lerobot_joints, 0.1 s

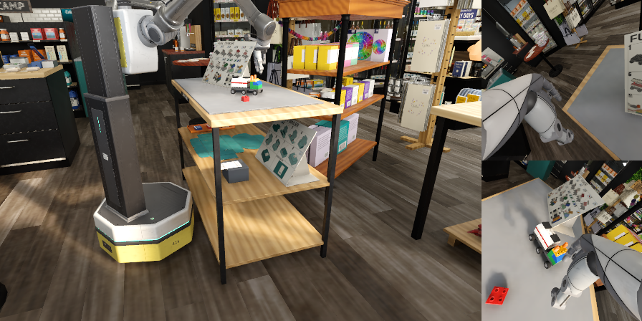R joints 23 120 -42 118 144 -35 -58, 442 -508 993, 3 -1 -100, 68 74 1, 40, tips 13 12 130, 16 89 130, 7 47 80, -11 44 71. L joints 107 80 -88 136 77 -93 111, 558 276 1150, 0 1 -100, -82 -57 0, 46, tips 12 -8 134, 16 -93 135, 7 -47 80, -11 -43 71. Torso joints 700. Base. Camera -815 -1491 1167, 69 61 -38, 66 -75 -2
{"right_j1.pos": 23.4, "right_j2.pos": 120.0, "right_j3.pos": -41.8, "right_j4.pos": 117.9, "right_j5.pos": 144.3, "right_j6.pos": -35.5, "right_j7.pos": -57.8, "right_grip.pos": 39, "right_thumb_x.pos": 12.6, "right_thumb_y.pos": 11.8, "right_thumb_z.pos": 129.7, "right_index_x.pos": 16.0, "right_index_y.pos": 89.4, "right_index_z.pos": 130.4, "right_middle_x.pos": 7.1, "right_middle_y.pos": 46.8, "right_middle_z.pos": 79.8, "right_ring_x.pos": -10.7, "right_ring_y.pos": 43.8, "right_ring_z.pos": 70.7, "left_j1.pos": 106.6, "left_j2.pos": 79.9, "left_j3.pos": -88.0, "left_j4.pos": 135.9, "left_j5.pos": 77.2, "left_j6.pos": -93.1, "left_j7.pos": 111.5, "left_grip.pos": 44, "left_thumb_x.pos": 11.6, "left_thumb_y.pos": -8.2, "left_thumb_z.pos": 134.0, "left_index_x.pos": 16.2, "left_index_y.pos": -93.3, "left_index_z.pos": 135.3, "left_middle_x.pos": 6.8, "left_middle_y.pos": -47.1, "left_middle_z.pos": 80.0, "left_ring_x.pos": -10.9, "left_ring_y.pos": -43.5, "left_ring_z.pos": 71.3, "t1.pos": 699.6, "forward.pos": 0.0, "left.pos": 0.0, "turn_left.pos": 0.0}

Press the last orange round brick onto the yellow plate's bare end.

{"right_j1.pos": 30.6, "right_j2.pos": 125.5, "right_j3.pos": -51.8, "right_j4.pos": 116.5, "right_j5.pos": 153.6, "right_j6.pos": -40.1, "right_j7.pos": -68.8, "right_grip.pos": 44, "right_thumb_x.pos": 11.9, "right_thumb_y.pos": 8.6, "right_thumb_z.pos": 132.3, "right_index_x.pos": 16.1, "right_index_y.pos": 93.1, "right_index_z.pos": 134.8, "right_middle_x.pos": 7.2, "right_middle_y.pos": 47.3, "right_middle_z.pos": 79.2, "right_ring_x.pos": -10.7, "right_ring_y.pos": 43.8, "right_ring_z.pos": 70.9, "left_j1.pos": 106.7, "left_j2.pos": 79.9, "left_j3.pos": -88.0, "left_j4.pos": 135.9, "left_j5.pos": 77.4, "left_j6.pos": -93.1, "left_j7.pos": 111.4, "left_grip.pos": 44, "left_thumb_x.pos": 11.9, "left_thumb_y.pos": -9.0, "left_thumb_z.pos": 134.1, "left_index_x.pos": 16.3, "left_index_y.pos": -92.9, "left_index_z.pos": 135.5, "left_middle_x.pos": 6.8, "left_middle_y.pos": -47.5, "left_middle_z.pos": 80.3, "left_ring_x.pos": -10.9, "left_ring_y.pos": -42.7, "left_ring_z.pos": 70.7, "t1.pos": 698.4, "forward.pos": 0.0, "left.pos": 0.0, "turn_left.pos": 0.0}
